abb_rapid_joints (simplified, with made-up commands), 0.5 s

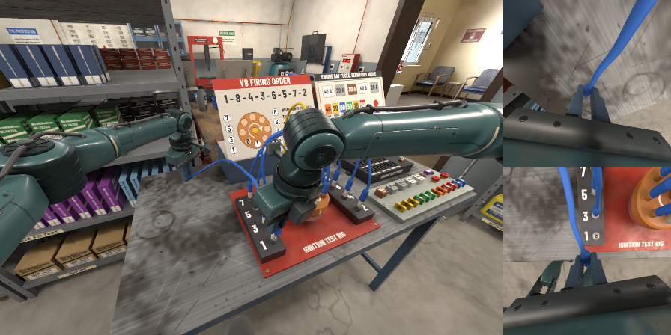R joints 108 35 -92 126 97 -82 63, 353 -67 1044, 17 11 -98, 48 -87 -1, 14. L joints 95 17 -102 44 95 -86 -90, 639 199 964, 5 9 -100, -89 46 0, 14. Torso joints 394. Base. Camera 118 -5 1341, 83 -4 -55, -5 -100 0
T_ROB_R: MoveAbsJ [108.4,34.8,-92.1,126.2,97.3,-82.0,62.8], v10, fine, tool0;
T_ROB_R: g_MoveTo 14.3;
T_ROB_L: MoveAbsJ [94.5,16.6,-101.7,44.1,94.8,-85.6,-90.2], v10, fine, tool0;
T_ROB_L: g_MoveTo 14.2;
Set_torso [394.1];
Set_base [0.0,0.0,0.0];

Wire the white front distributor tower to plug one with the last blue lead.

T_ROB_R: MoveAbsJ [106.9,53.1,-91.5,132.9,91.2,-78.3,48.2], v150, fine, tool0;
T_ROB_R: g_MoveTo 0.0;
T_ROB_L: MoveAbsJ [95.9,25.1,-96.5,65.7,101.3,-85.4,-58.6], v200, fine, tool0;
T_ROB_L: g_MoveTo 0.0;
Set_base [-0.1,0.1,0.0];
